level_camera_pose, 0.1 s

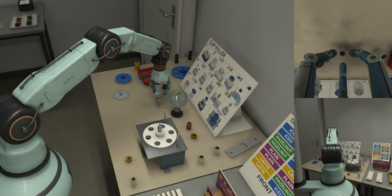R 48 864 1123, -1 100 0, 24 0 97, 34, tips 0 -25 147, 22 13 147, -22 13 147. Base. Camera 1727, -1 62 78, 100 2 0
R512716531499600500524500597034t500500500i500500500m500500500 B500500500

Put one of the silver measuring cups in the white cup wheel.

R512719530499600500524500597034t500500501
